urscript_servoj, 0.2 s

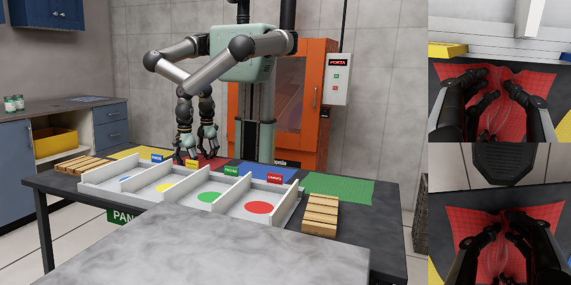R joints 78 9 -118 110 -65 -21 91, 327 -16 11, 0 0 -100, -15 99 0, 13, tips 0 -5 145, 23 17 146, 0 25 147, -23 16 147. L joints 88 0 -129 79 -52 5 -90, 508 3 11, 0 0 -100, 15 -99 0, 26, tips 0 16 145, 23 -28 146, 0 -28 146, -23 -4 147. Torso joints 816. Base. Camera 1550 886 460, -79 -56 -25, -58 82 1
servoj([1.3643, 0.1539, -2.0586, 1.9214, -1.1410, -0.3644, 1.5832]) # right
rq_move(229) # right
set_thumb([0.000, -0.005, 0.145]) # right
set_index([0.023, 0.017, 0.146]) # right
set_middle([0.000, 0.025, 0.147]) # right
set_ring([-0.023, 0.016, 0.147]) # right
servoj([1.5401, 0.0030, -2.2446, 1.3712, -0.8991, 0.0936, -1.5778]) # left
rq_move(202) # left
set_thumb([0.000, 0.016, 0.145]) # left
set_index([0.023, -0.028, 0.146]) # left
set_middle([0.000, -0.028, 0.146]) # left
set_ring([-0.023, -0.004, 0.147]) # left
set_torso([0.816])
set_base([0.000, 0.000, 0.0000])

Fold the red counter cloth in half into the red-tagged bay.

servoj([1.3610, 0.1520, -2.0616, 1.9132, -1.1431, -0.3604, 1.5814]) # right
rq_move(255) # right
set_thumb([0.000, 0.007, 0.139]) # right
set_index([0.023, 0.010, 0.144]) # right
set_middle([0.000, 0.017, 0.145]) # right
set_ring([-0.023, 0.005, 0.144]) # right
servoj([1.5376, 0.0009, -2.2464, 1.3674, -0.8998, 0.0948, -1.5782]) # left
rq_move(238) # left
set_thumb([0.000, 0.003, 0.140]) # left
set_index([0.023, -0.022, 0.145]) # left
set_middle([0.000, -0.021, 0.145]) # left
set_ring([-0.023, 0.001, 0.144]) # left
set_base([0.000, 0.000, -0.0003])
